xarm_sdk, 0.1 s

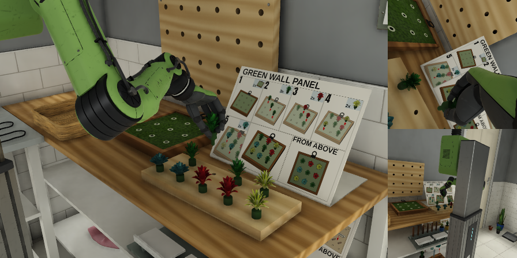R 370 -352 156, 5 -40 -92, 100 4 4, 14, tips 16 31 124, 21 62 125, 4 59 125, -13 54 121. Base. Camera -484 -855 549, 78 51 -36, 53 -84 -4
arm.set_servo_cartesian([369.8, -352.1, 155.6, 177.5, 23.6, 91.5])
arm.set_gripper_position(122)
arm.move_thumb(15.9, 31.4, 123.9)
arm.move_index(20.7, 61.6, 125.3)
arm.move_middle(3.7, 58.6, 125.3)
arm.move_ring(-12.7, 54.2, 120.9)
base.move(0.0, 0.0, 0.0)

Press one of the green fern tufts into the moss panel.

arm.set_servo_cartesian([369.7, -352.6, 155.7, 177.6, 23.5, 91.5])
arm.set_gripper_position(4)
arm.move_thumb(17.0, 47.1, 118.9)
arm.move_index(20.1, 52.4, 122.2)
arm.move_middle(4.1, 54.1, 123.5)
arm.move_ring(-12.6, 53.0, 120.4)
